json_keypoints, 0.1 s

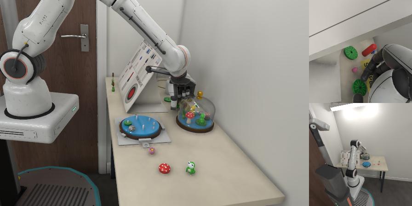R 638 182 796, 10 -2 -100, 29 96 1, 17, tips 24 39 154, 24 93 156, 9 62 96, -14 59 85, -31 57 78. Base. Camera 520 -749 1233, 2 91 -42, 100 3 9
{"arm": {"points": [626.8, 183.9, 915.8, 632.9, 164.3, 796.2, 643.7, 199.5, 796.6], "thumb": [24.0, 39.1, 154.3], "index": [24.3, 92.6, 156.1], "middle": [9.1, 62.0, 96.0], "ring": [-13.9, 58.7, 85.3], "little": [-30.8, 56.7, 77.7]}, "base": [0.0, 0.0, 0.000]}

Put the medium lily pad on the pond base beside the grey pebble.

{"arm": {"points": [624.3, 178.7, 947.8, 632.3, 166.0, 828.2, 639.0, 186.8, 828.5], "thumb": [24.9, 43.1, 153.3], "index": [25.3, 88.7, 155.0], "middle": [9.1, 62.0, 95.9], "ring": [-14.8, 58.8, 86.1], "little": [-30.3, 56.7, 77.8]}, "base": [0.0, 0.1, 0.000]}
